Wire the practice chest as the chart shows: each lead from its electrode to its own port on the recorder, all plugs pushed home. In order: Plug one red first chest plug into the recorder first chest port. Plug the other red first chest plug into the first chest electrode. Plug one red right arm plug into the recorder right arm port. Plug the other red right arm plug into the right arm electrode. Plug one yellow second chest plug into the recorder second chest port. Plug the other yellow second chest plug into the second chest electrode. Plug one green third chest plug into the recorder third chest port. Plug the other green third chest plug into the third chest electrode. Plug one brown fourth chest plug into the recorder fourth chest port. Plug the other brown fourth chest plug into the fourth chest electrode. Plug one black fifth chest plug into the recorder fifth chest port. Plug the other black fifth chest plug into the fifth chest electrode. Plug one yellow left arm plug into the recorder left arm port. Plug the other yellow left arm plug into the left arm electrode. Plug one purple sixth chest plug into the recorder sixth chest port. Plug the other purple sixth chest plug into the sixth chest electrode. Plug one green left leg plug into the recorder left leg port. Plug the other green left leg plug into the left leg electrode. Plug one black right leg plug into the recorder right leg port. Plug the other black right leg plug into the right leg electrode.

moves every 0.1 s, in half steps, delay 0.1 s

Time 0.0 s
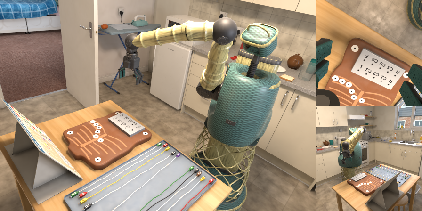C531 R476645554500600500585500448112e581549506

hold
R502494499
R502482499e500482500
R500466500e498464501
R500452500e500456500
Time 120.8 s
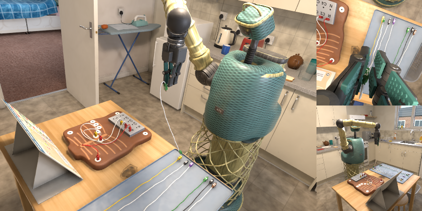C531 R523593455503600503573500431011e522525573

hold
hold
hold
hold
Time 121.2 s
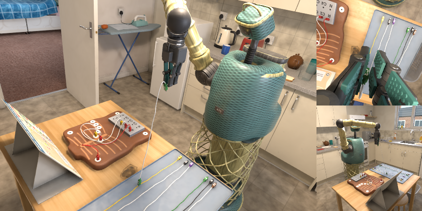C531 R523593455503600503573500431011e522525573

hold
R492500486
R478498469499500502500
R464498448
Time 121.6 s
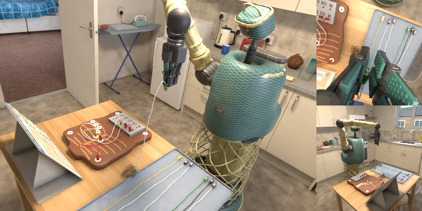C531 R521593452502600502573500431011e522526570

R456498434e488516439
R450498427499500502500e487520433
R448500428497500503500e491520432
R450498427e495522433
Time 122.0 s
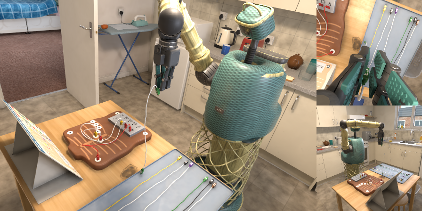C531 R512592439502600502573500431011e519530556

R453498430497500503500e498524434
R463500444e499520446
R474494462e500514463
R486468481e507502481
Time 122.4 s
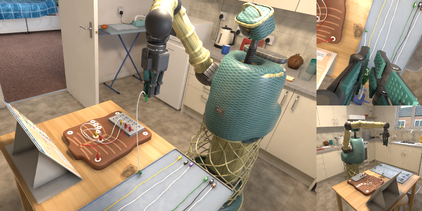C531 R502592425501600501573500431011e519534544

R498440499e513490496
R510422520e518478520
R517416539e521472536
R520416548e521472544
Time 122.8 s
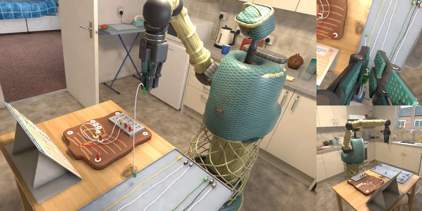C531 R503579427500600500573500431011e522530547

R521422550e519474543
R520438548e515476544
R521462550500500500500e510480549
R528492569e502484572
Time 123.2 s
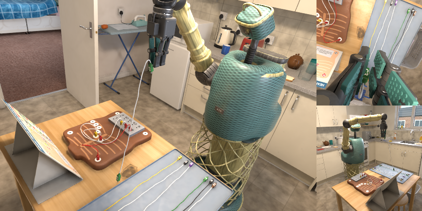C531 R508564439500600500573500431011e526525557

R534518588e496486595
R537528600e495490606
R539530597e497494603
R540532595e498500601
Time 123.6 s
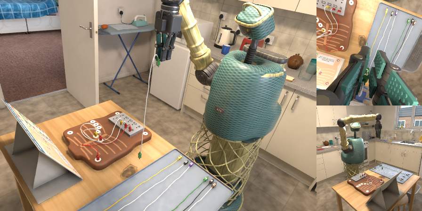C531 R514568456499600499573500431011e525523579

R541530597e499504598
R541530597e482522597
R537530593e449548590
R529532577e441556569
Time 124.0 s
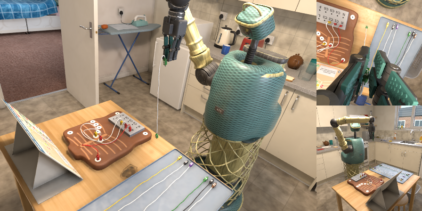C531 R523575477499600499573500431011e520528600

R521532558e463540552
R522530546e477530542
R524528545e467540537
R520530548e469540538
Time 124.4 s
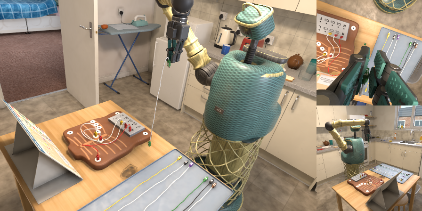C531 R528581490500600499573500431011e513536610

R513534544e484528538
R509530522e492516521
R499532496e489508499
R483542471e485504475
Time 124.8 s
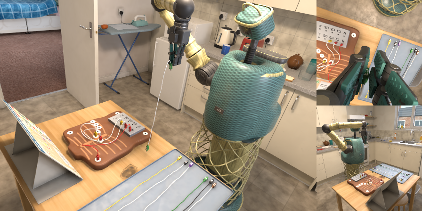C531 R531588497500600499573500431011e510541615

R472550454e481504457
R466548433e482502437
R463540417e482498422
R459538410e483498420
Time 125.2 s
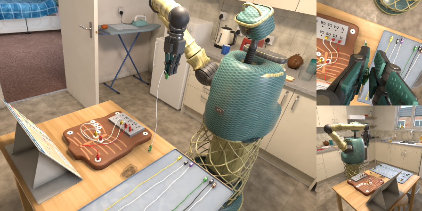C531 R523599483501600500573500431011e506541602

R453538411497500503500e483502421
R449538417495500506500e490502428
R447538418493500506500e499496432
R447538418492500507500e498500434
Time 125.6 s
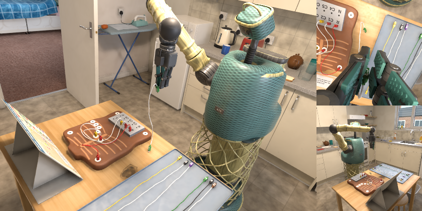C531 R514607467499600499573500431011e504541585

R447536418492500507500e491510434
R443538419493500506500e486516431
R446538422493502506500e487518433
R458530435493500506500e491516446
